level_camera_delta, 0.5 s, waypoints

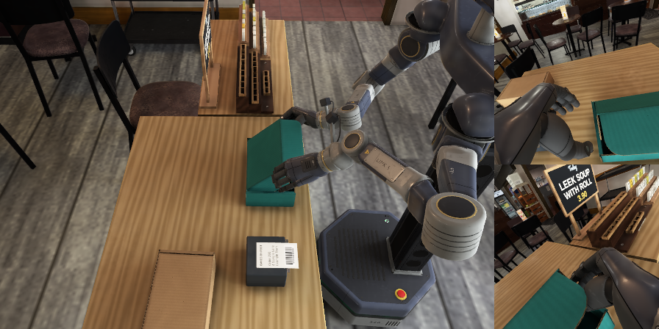R 111 916 937, -80 51 -31, -36 -1 93, 0, tips 16 39 124, 21 53 125, 3 51 124, -12 46 119, -28 51 110. L 124 847 684, -16 92 35, 97 8 25, 62, tips 15 -8 124, 21 -85 125, 4 -85 126, -12 -85 122, -28 -88 109. Base. Camera 1843, 0 76 65, 100 0 0

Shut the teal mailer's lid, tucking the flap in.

R500504500500499498501t498535481i498476487m501493496r501497498l500501500 L506472559483534516501t500501500m500499500r500500500 B500500500
